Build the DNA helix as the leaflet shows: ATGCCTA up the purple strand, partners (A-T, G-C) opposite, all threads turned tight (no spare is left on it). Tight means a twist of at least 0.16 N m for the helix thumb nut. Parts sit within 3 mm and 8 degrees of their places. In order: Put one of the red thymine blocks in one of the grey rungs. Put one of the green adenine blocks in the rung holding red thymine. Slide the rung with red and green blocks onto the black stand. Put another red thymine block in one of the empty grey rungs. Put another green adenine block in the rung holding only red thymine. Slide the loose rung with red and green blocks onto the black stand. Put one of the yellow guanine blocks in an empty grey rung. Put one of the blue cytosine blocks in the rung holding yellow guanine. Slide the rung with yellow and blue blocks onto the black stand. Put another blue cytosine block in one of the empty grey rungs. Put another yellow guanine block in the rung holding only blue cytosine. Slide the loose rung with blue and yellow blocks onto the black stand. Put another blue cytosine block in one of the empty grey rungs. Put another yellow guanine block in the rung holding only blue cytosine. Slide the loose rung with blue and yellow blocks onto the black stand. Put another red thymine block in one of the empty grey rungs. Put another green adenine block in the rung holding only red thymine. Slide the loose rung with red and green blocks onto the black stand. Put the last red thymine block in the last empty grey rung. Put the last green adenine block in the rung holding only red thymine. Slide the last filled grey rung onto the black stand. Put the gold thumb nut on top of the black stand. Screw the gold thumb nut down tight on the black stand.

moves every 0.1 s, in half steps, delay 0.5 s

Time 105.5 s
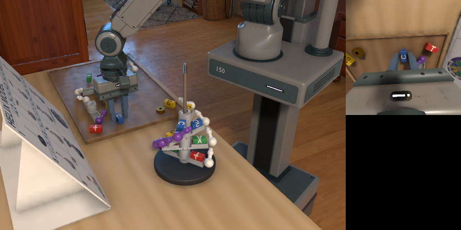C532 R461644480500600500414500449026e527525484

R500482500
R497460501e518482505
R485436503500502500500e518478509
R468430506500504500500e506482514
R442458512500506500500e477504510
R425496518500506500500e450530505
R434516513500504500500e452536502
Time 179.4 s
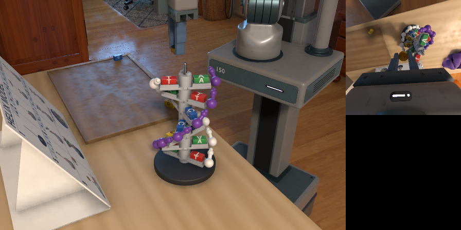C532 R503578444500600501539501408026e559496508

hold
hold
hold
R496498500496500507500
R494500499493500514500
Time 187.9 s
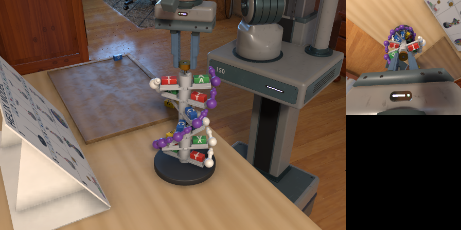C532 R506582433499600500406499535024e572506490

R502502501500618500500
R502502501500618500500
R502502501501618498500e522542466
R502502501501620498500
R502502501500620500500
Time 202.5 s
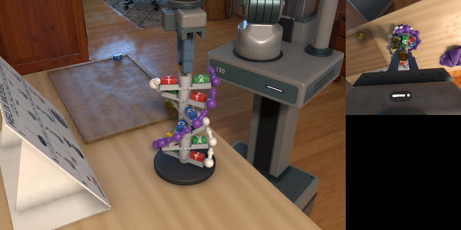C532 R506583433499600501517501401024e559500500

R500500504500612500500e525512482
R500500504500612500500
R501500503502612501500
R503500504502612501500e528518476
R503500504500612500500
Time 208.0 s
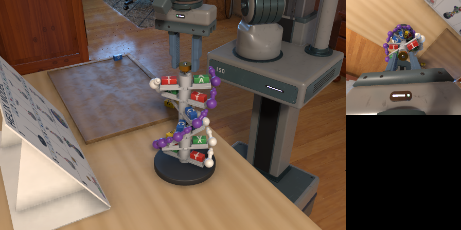C532 R506583433500600500405499531033e572506490

R498500499500388500500
R500500500500388500500e483492516
R501500498500388500500
R501500498500388500500
R498498499498388499500
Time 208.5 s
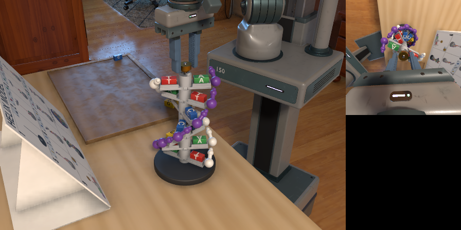C532 R506584433500600501426500433033e565502495

R500498500498412499500e490496511
R500500500500458500500
R502500501
R500500500500500500500
hold
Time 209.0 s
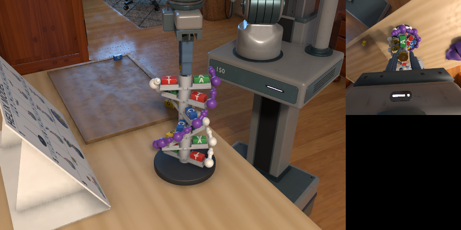C532 R506584432499600501521501402033e559500499

R500500500500500500467
hold
hold
hold
R499500502500524500500
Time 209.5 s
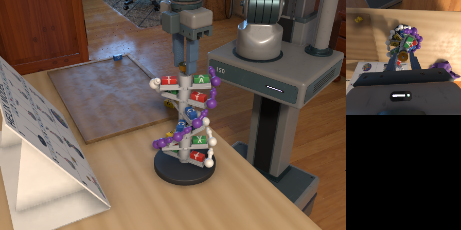C532 R506583433499600500557501418033e558500500

R499500502500570500500
R499500502500602500500
R499500502500612500500e523506487
R499500502500612500500
R501500503500612500500
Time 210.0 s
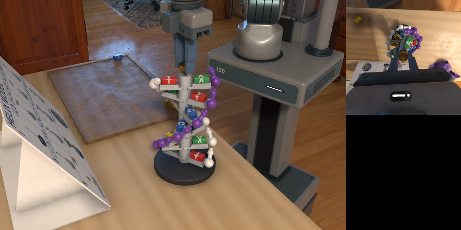C532 R506584432499600500557501418024e558500500

R501500503500612500500e524506483
R500500504500612500500
R500500504502612501500
R500500504502612501500e525514482
R500500504500612500500
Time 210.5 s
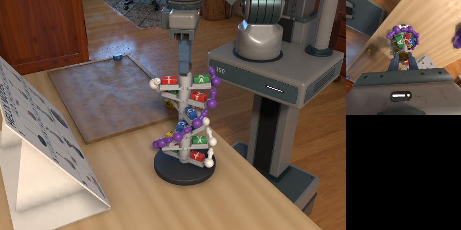C532 R506584433499600500475500403024e562501498

R501500503500614500500e528516476
R501500503502614501500
R503500504502612501500
R503500504500612500500e527524474
R503500504501612498500
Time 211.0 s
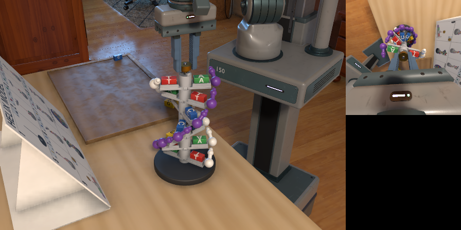C532 R506584433499600500404500473024e568503493

R501500503501612498500
R501500503500612500500e527530469
R501500503500612500500
R502500501500612500500
R502500501500612500500e523536469
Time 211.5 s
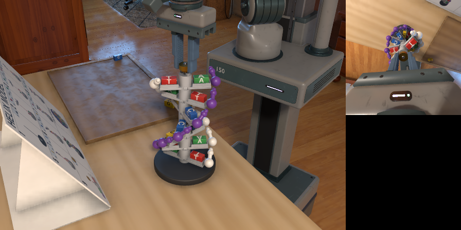C532 R506584433499600500429499570024e575508487

R502500501500614500500
R502500501500614500500
R502500501500612500500e516540470
R499500502500612500500
R499500502500612500500e512540472
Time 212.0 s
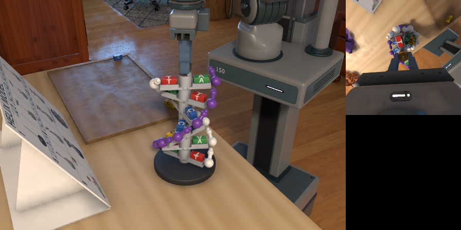C532 R506584433499600500525500597024e582516480

R499500502500612500500
R499500502500612500500e508540475
R499500502500612500500
R499500502500612500500e504538479
R499500502500588500500
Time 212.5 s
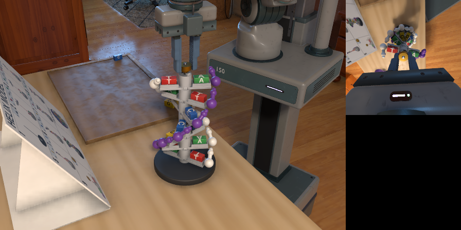C532 R506584433499600501596501527024e587526472

R499500502500544500500
hold
hold
R500500500500502500510
R500500500500502500509
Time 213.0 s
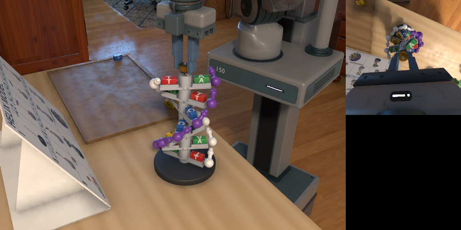C532 R506584433499600501572501430024e588536466

hold
hold
R499500502500494500500
R500500500500456500500
R500500500500416500500e500476513
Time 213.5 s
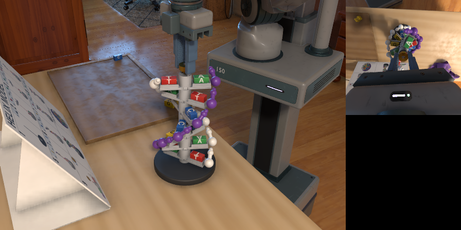C532 R506584433499600501557501418034e588538465

R502498501500398500500
R502500501500396500500e497468519
R502500501500396500500
R502500501500394500500
R500498500500394500500e491466522
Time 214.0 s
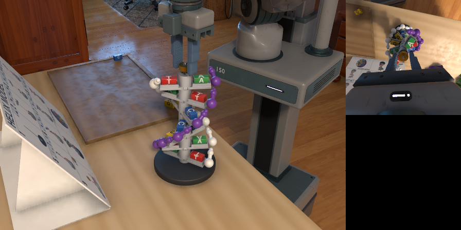C532 R506584433499600501573501432033e588536466

R500498500500402500500
R500500500500438500500
hold
hold
hold
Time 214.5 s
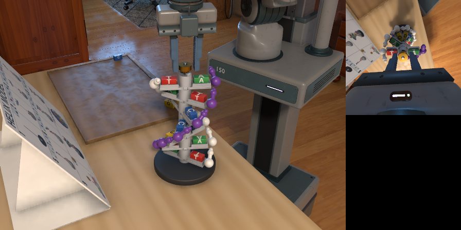C532 R506584433499600501597501523033e587527471

R500500500500500500467
hold
hold
hold
R502500501500518500500
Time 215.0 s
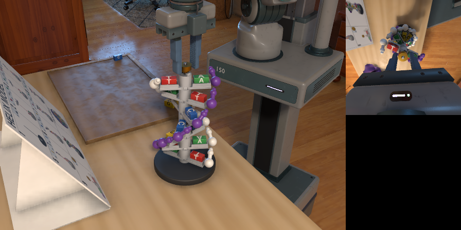C532 R506584433499600501582500557033e585523474

R502500501500550500500
R502500501500556500500e507522486
R501500503500534500500
hold
hold
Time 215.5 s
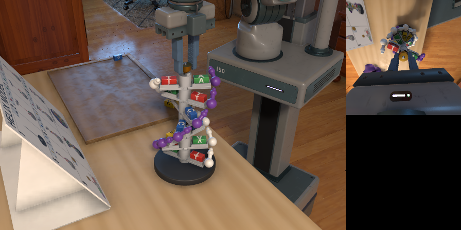C532 R506584433499600501583500556024e585523474

R501500503500502500520
hold
hold
hold
R500498500
